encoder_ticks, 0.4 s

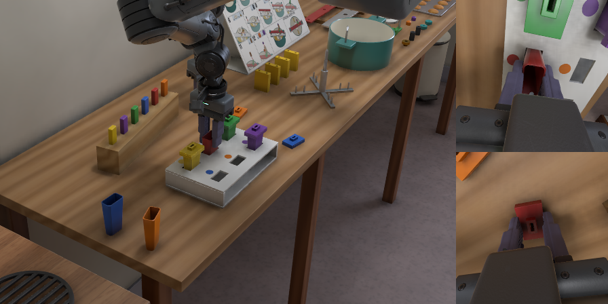R joints 69 17 -126 57 -44 3 -17, 508 -204 23, 0 0 -100, 41 91 0, 30. L joints 62 19 -109 94 -64 -28 71, 335 65 82, 0 0 -100, -100 4 0, 25. Torso joints 745. Base. Camera -379 1350 969, 39 -75 -53, -88 -48 4
2833,2240,612,2700,1549,2086,1849,30,2755,2263,813,3121,1323,1728,2851,25,745,0,0,2048

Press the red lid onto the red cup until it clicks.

2832,2239,611,2697,1550,2087,1849,0,2756,2263,814,3122,1323,1729,2852,44,745,0,0,2048
